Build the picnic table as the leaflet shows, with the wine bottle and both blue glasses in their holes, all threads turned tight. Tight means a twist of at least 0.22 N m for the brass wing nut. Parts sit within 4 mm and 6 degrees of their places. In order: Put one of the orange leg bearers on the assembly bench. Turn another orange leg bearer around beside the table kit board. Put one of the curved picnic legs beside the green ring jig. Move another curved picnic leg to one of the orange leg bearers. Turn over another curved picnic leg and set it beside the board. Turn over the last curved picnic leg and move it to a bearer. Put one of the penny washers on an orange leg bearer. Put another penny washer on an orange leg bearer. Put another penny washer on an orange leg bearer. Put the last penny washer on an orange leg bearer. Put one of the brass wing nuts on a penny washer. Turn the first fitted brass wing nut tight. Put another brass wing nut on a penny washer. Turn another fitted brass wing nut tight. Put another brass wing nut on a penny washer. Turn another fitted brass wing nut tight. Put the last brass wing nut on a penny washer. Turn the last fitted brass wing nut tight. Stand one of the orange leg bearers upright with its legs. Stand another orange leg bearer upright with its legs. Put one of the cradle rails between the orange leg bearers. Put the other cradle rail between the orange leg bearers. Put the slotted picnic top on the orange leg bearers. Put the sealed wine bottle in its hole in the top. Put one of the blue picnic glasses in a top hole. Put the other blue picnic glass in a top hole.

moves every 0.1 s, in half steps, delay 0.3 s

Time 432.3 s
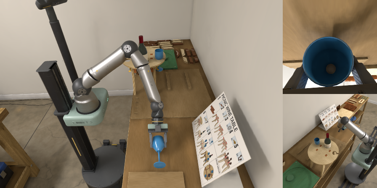C538 R507718409497569427600505500067e473609498

R491458513515464550500
R491462518517464551500
R490466520518464550500
R491466521517462547500
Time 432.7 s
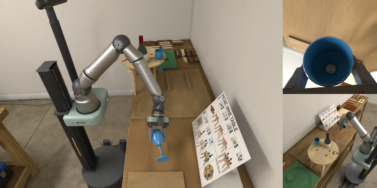C538 R505707411489571431589538525067e464597487

R490466520519462548500
R490468522520464546500
R490468522521464545500
R488470526523462546500
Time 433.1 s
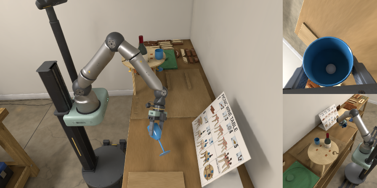C538 R503699415480574436559561553067e458591481

R490470527526462545500
R489472528527462543500
R487472527527462543500
R489472528528462542500
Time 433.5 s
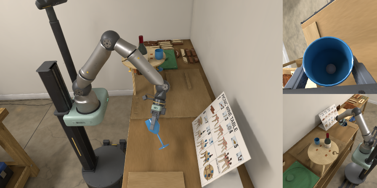C538 R500692421471576441517564575067e454587477

R489474531529462540500
R488474533532462539500
R488474533533462538500
R487474532534462536500
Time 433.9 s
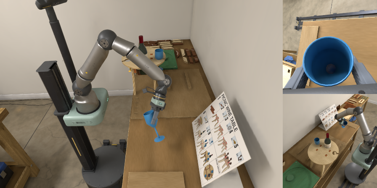C538 R498686427462576447474546585067e451585475

R488476530531464534500
R493486519519478522500
hold
hold
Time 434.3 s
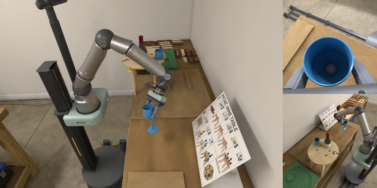C538 R495681433455576453444517581067e448584473

hold
R479490536500498500500
R455478573500494500500
R444470587500494500500
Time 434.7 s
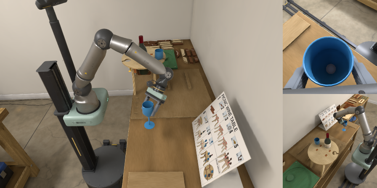C538 R494678437452576456433500574067e448584473

R446474584500494500500
R447476582500494500500
R446474584500496500500
R446472584501496503500
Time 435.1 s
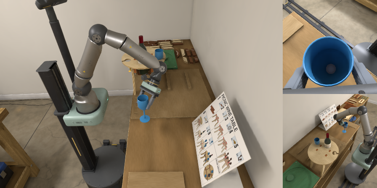C538 R486674449453576454430500572067e439578478

R446474584501494503500
R446474584500494500500
R446474584500496500500
R446474584502496501500
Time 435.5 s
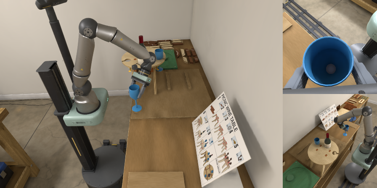C538 R476669465455576452427500569067e427572485

R448474585502494501500
R448474585500494500500
R449476586500496500500
R452480590501494503500
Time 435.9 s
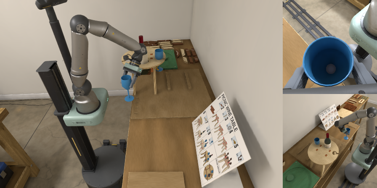C538 R462663486458575450424500565067e416569489

R455484592501494503500
R460490596502492501500
R464494596502492501500
R468496598500492500500
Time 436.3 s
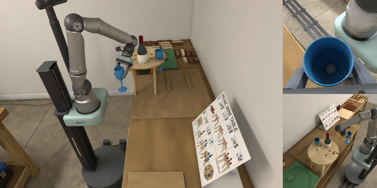C538 R450658505460575448421500561067e409568492

R471498600500492500500
R474500600502490501500
R478502600502490501500e554522542
R490502601
